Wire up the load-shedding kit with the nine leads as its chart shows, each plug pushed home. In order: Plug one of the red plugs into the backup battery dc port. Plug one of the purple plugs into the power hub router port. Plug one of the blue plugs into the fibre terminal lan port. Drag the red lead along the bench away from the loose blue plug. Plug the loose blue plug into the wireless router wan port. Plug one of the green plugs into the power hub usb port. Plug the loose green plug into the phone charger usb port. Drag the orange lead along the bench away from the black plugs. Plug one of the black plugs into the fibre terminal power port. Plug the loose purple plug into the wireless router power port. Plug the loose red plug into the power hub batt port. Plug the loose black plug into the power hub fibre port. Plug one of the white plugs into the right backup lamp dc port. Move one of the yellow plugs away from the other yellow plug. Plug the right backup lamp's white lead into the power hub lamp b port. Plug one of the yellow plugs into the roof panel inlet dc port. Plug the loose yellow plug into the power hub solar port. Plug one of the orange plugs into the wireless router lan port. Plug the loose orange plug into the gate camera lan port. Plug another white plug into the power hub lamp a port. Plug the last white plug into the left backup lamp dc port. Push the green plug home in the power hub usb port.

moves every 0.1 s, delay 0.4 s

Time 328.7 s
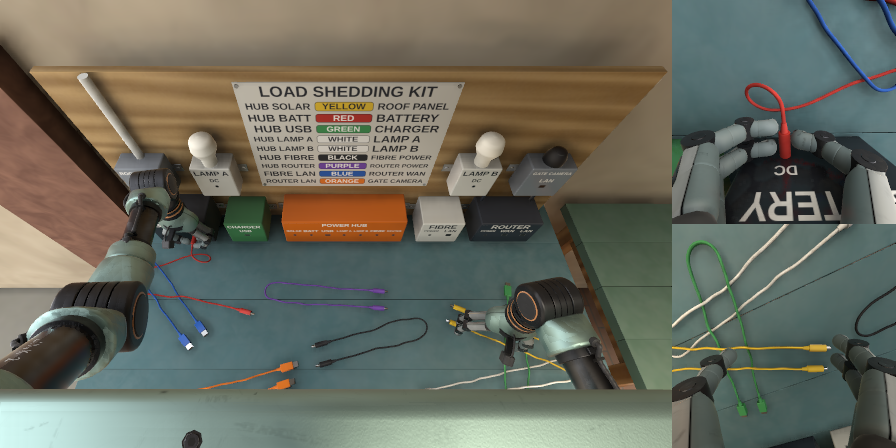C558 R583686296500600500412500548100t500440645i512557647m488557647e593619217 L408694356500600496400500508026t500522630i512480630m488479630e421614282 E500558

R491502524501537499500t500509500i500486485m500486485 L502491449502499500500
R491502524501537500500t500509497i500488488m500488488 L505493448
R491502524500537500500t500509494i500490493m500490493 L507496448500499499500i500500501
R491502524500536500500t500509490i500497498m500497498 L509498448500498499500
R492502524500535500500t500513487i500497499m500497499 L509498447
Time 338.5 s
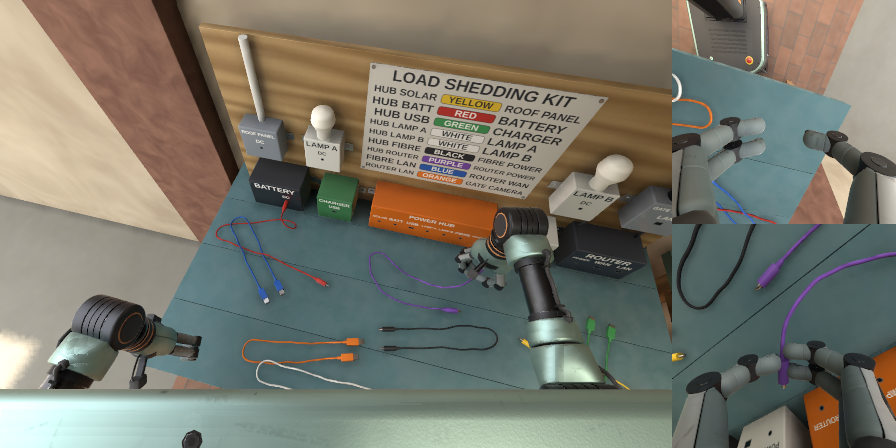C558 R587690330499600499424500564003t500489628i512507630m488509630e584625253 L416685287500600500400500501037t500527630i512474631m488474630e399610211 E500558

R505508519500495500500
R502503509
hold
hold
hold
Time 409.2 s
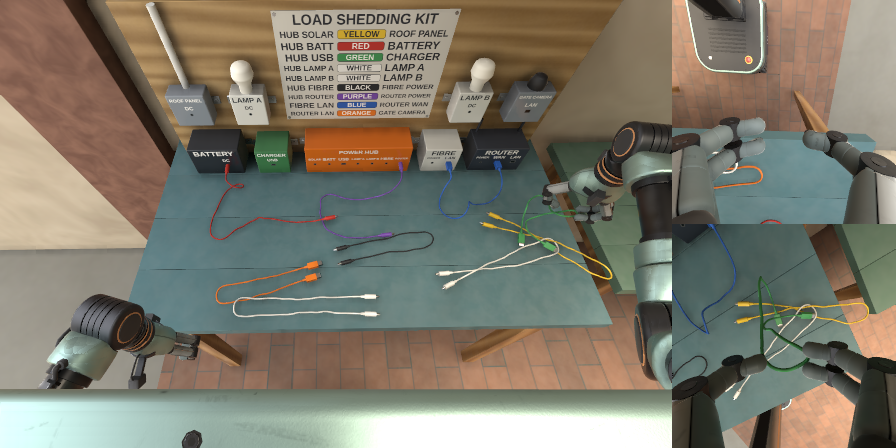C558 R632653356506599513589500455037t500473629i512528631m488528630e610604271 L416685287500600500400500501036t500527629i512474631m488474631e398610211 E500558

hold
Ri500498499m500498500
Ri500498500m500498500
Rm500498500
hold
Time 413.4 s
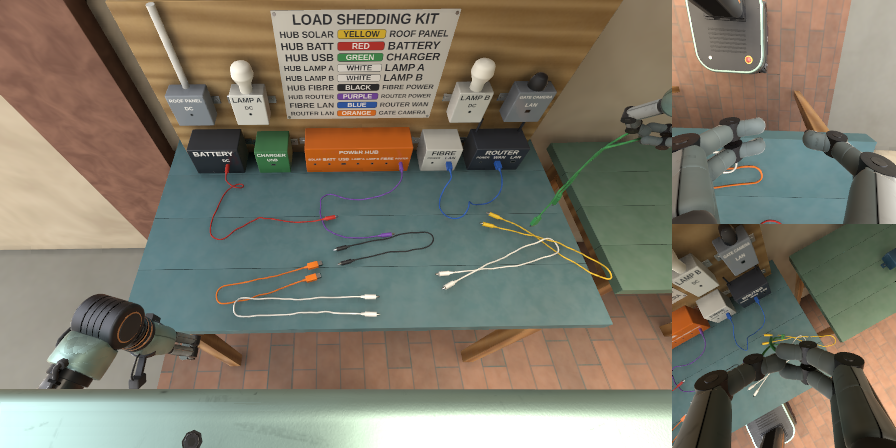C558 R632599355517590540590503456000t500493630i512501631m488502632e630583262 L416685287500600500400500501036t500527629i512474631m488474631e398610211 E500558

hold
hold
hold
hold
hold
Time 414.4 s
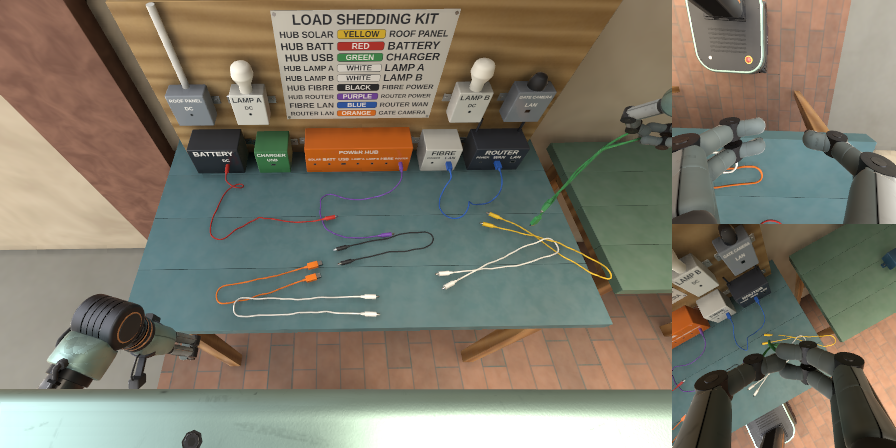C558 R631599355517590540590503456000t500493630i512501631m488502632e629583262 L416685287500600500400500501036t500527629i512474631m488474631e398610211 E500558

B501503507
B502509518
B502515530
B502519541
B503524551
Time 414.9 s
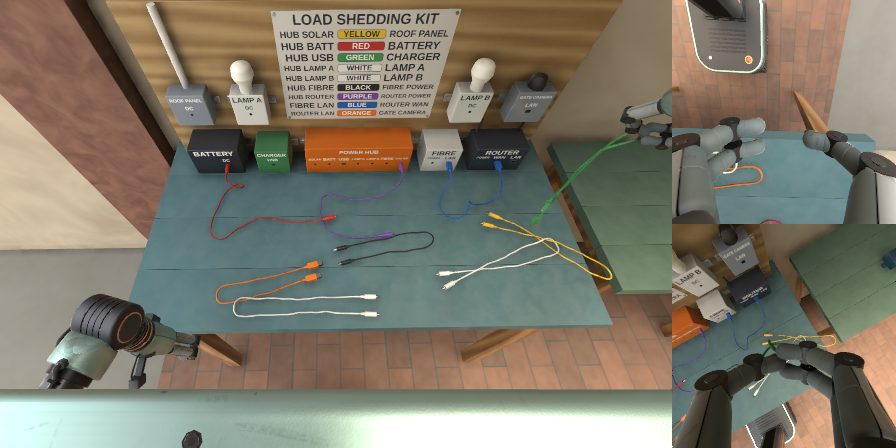C558 R631599356517590540590503456000t500493630i512501631m488502632e629583262 L415684287500600500400500501036t500527629i512474631m488474631e397610211 E500558

B504529559
B504533567
B503535573
B503537577
B504539582
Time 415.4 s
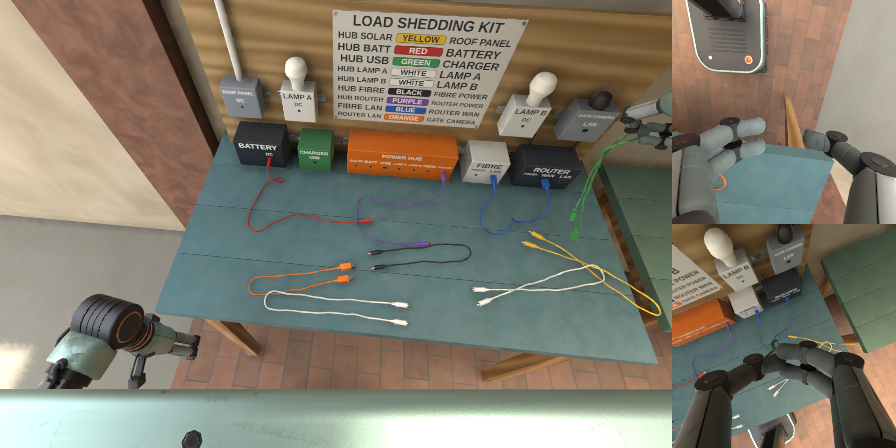C558 R631599356517590540590503456000t500493631i512501631m488502632e629583262 L415685287500600500400500501036t500527629i512474631m488474631e397610211 E500558

B504539581
B504539581
B503537578
B503534573
B503532567
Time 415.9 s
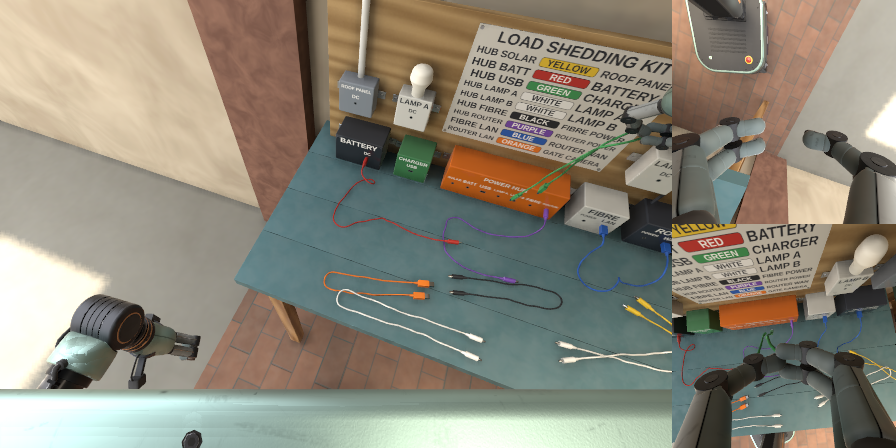C558 R631599355517590540590503456000t500493631i512500631m488502631e629583262 L416685287500600500400500501036t500527629i512474631m488474631e397610210 E500558

B503528559
B503525553
B503520543
B502515531
B501509519
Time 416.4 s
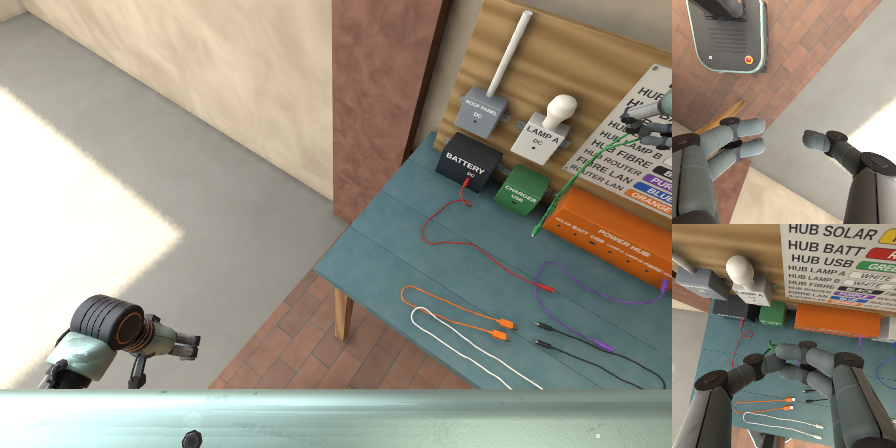C558 R632599355517590540590502456000t500493631i512500631m488502631e630583262 L416685286500600500400500501036t500527629i512474631m488474631e398610210 E500558

Ri500489491 B501504509
hold
hold
hold
hold
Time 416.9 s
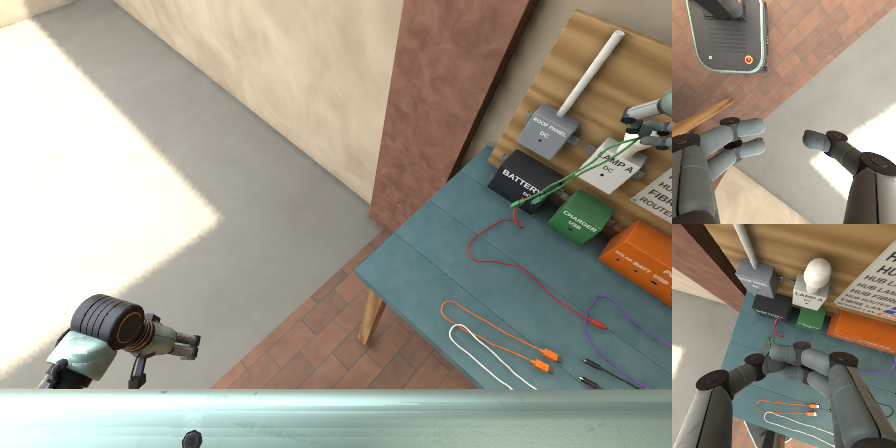C558 R632599355517590540590502456000t500494630i512495628m488502631e631583262 L416685287500600500400500501036t500527629i512474631m488474631e399610210 E500558

hold
hold
hold
hold
hold
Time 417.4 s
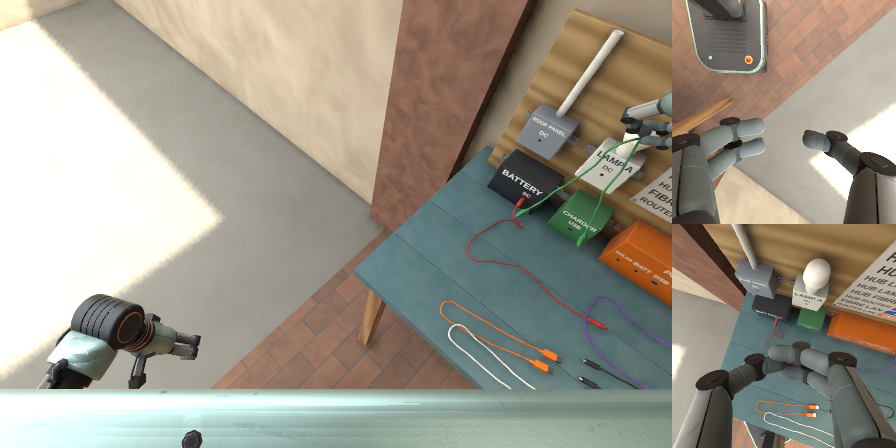C558 R631599355517590540590503456000t500494630i512494628m488502631e629583262 L416685287500600500400500501036t500527629i512474631m488474631e398610211 E500558

hold
hold
hold
hold
hold
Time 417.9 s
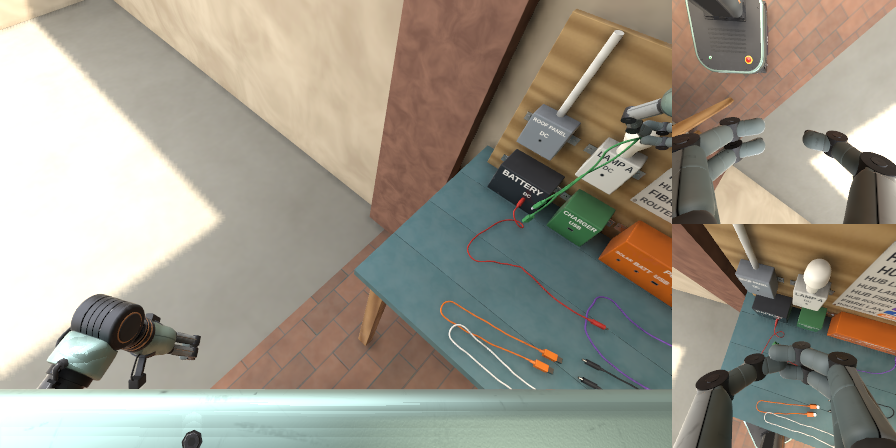C558 R631599355517590540590503456000t500494630i512494628m488502631e629583262 L416685287500600500400500501036t500527629i512474631m488474631e398610211 E500558

R501499497496492496500
R503500496491483491500
R504501496487475488500
R505502495486470486500
R505502495486468485500
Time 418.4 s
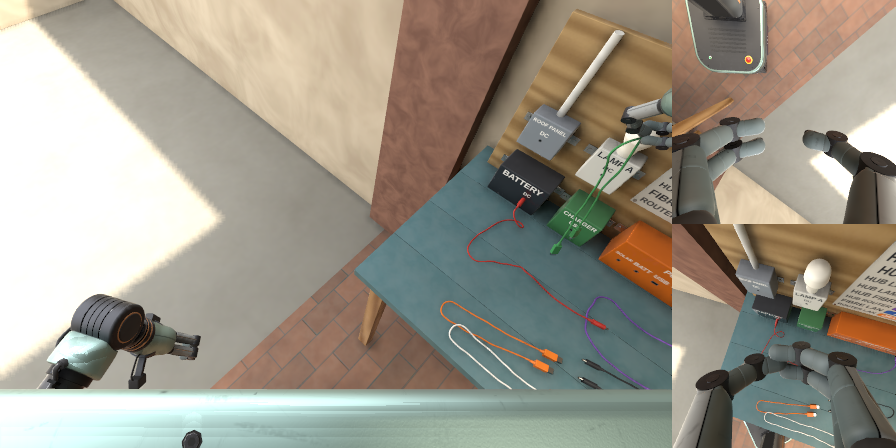C558 R632599355517591539591500460000t500494630i512494628m488502631e629584263 L416685287500600500400500501036t500527629i512474631m488474631e398610211 E500558

R506502494486467484500
R506502493487465484500
R506502493488463484500
R506502493488462484500t500519483
R506502493488462484500
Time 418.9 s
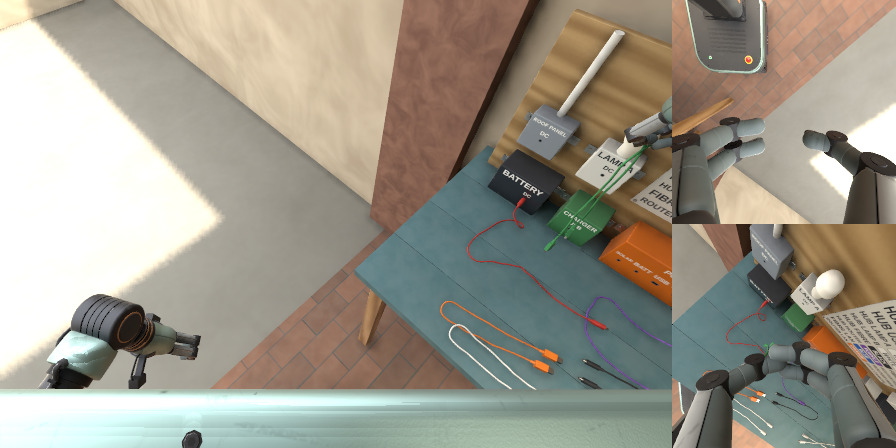C558 R635601353523594526595473514000t500494630i512494628m488502631e624588270 L416685287500600500400500501036t500527629i512474631m488474631e398610210 E500558

R505502493489462485500
R505502493490462486500
R506502493489462487500
R507502493488464489500t500519483
R506502493487466490500
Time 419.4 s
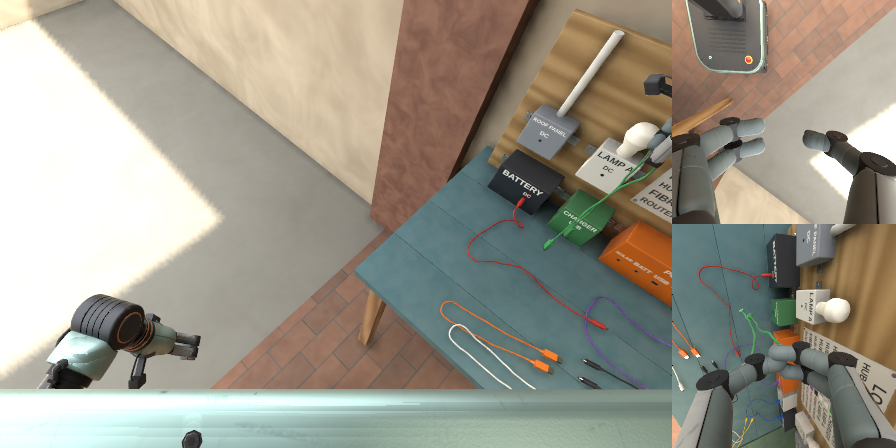C558 R638602350532591525554461575000t500494630i512494628m488502631e625588266 L416685287500600500400500501036t500527629i512474631m488474631e398610211 E500558

R506502494487466490500
R505502494487467490500
R506501494487468490500
R506501493488468490500
R506502493488470490500
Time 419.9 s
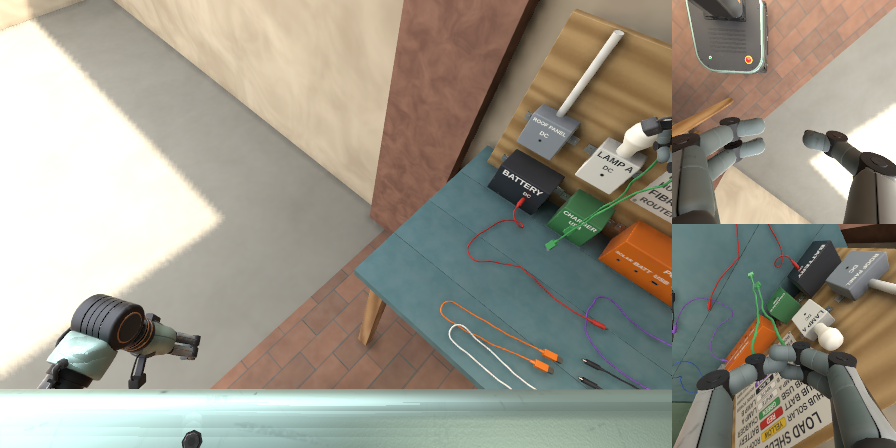C558 R642604347534590527488476596000t500495630i512494628m488502631e630583259 L416685287500600500400500501036t500527629i512474631m488474631e398610211 E500558

R506502493488469490500
R506502493487469491500
R506501493487469491500
R505502494487469491500
R505504494487467490500
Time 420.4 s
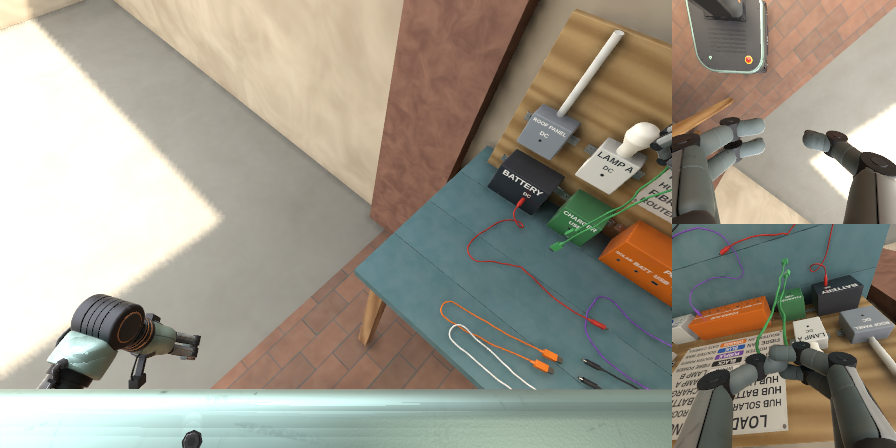C558 R645606345535590526435503576000t500495630i512494628m488502631e633579255 L416685287500600500400500501036t500527629i512474631m488474631e398610211 E500558

R504508494487469491500
R501515495490477494500
R497521497494486497500t500515487m500489492
R489524498497493501500t500511492i500492495m500493496
R481524499497497503500
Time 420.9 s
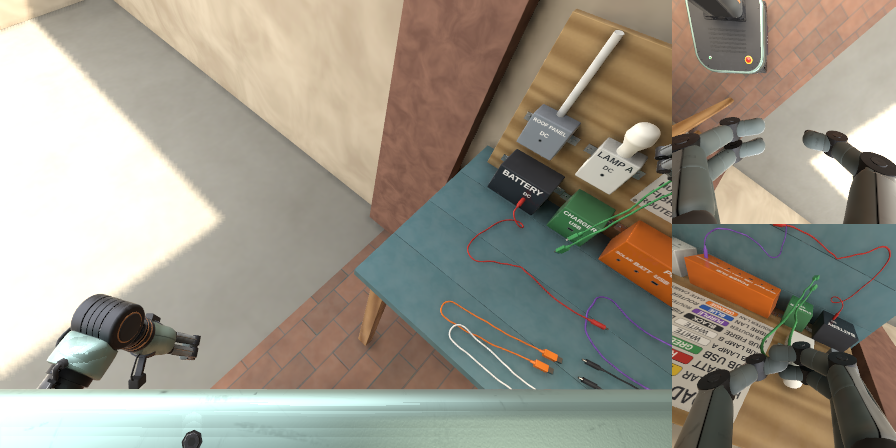C558 R648608342536590524408530525000t500498628i512494627m488496628e636573251 L416685287500600500400500501036t500527629i512474631m488474631e398610211 E500558

R469522500498498504500t500493504i500510505m500510505
R461518500498499504500t500493504i500511505m500511505
R457517499498500503500i500509503m500510504
R455518499498500504500i500507503
R458520499498499504500t500494503i500507504m500508504
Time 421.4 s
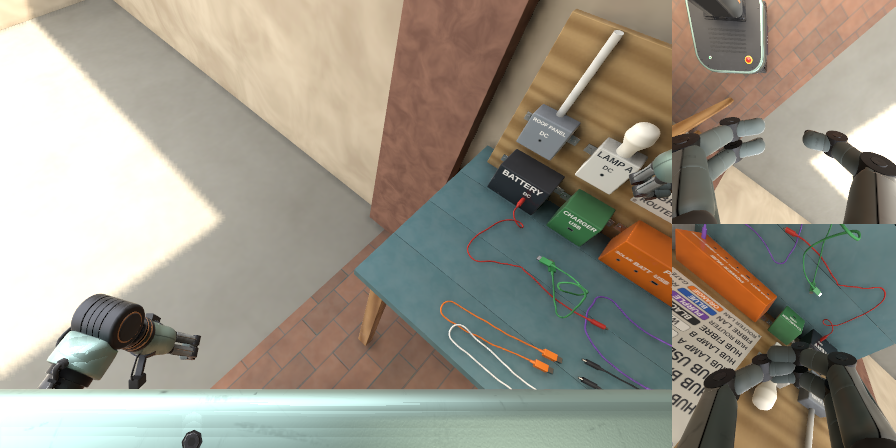C558 R640621342531593522405529509000t500501626i512495627m488494627e632584251 L416685287500600500400500501036t500527629i512474631m488474631e398610211 E500558

R460523499497499505500t500493503i500508504m500509504
R462526500497499505500
R463527500497499505500t500492503m500509504
R464529500496499505500i500508504m500509504
R465530500496499505500i500509504
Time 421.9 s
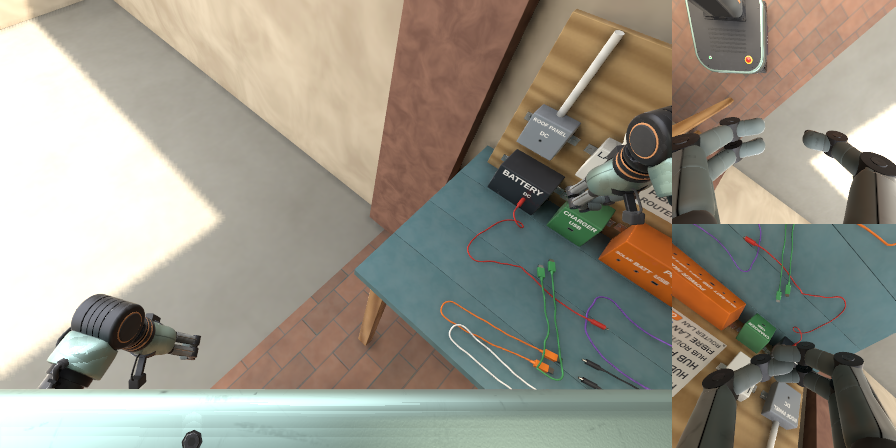C558 R619632342524595519403523507000t500500626i512498627m488497627e617604257 L416685287500600500400500501036t500527629i512474631m488474631e398610211 E500558

R467531500496499505500t500491504m500510505
R467532499496499506500
R469533500496500506500t500490504i500509505m500511505
R469535500495500506500i500510505
R471534500495499506500
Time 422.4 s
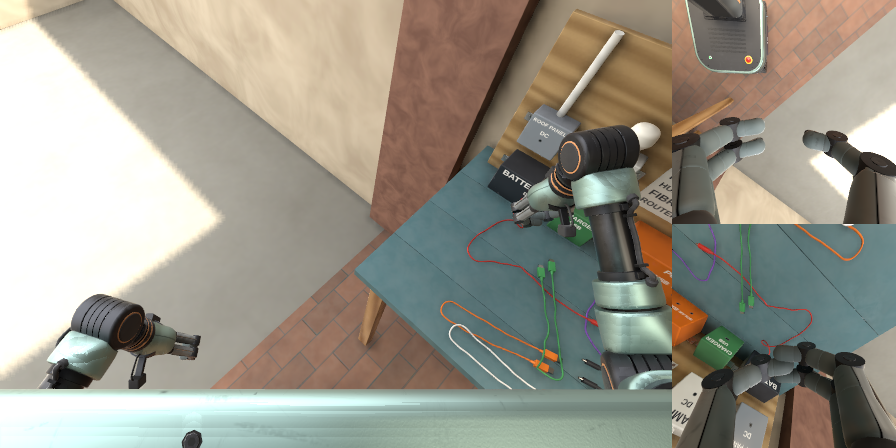C558 R600648342514598512401514504000t500500625i512499627m488498626e597618260 L416685287500600500400500501036t500527629i512474631m488474631e398610211 E500558

R472536500495499506500t500490504m500511505
R473537500496500505500
R475537500497500504500t500489504i500511505m500512505
R476539499498500502500
R477540499t500490504i500511505
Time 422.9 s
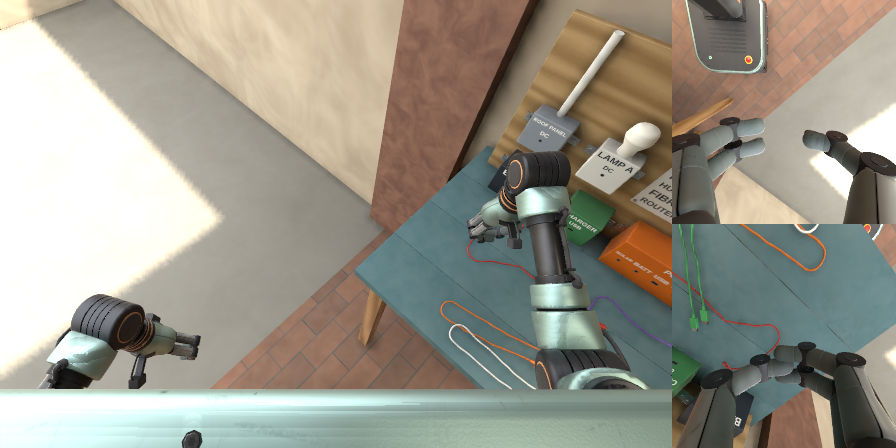C558 R584667343503600503400503502000t500500625i512499626m488498626e581623263 L416685287500600500400500501036t500527629i512474631m488474631e398610211 E500558

R480539499t500490504
R483537499i500510505m500511506
R487533499
R490529499
R493524499
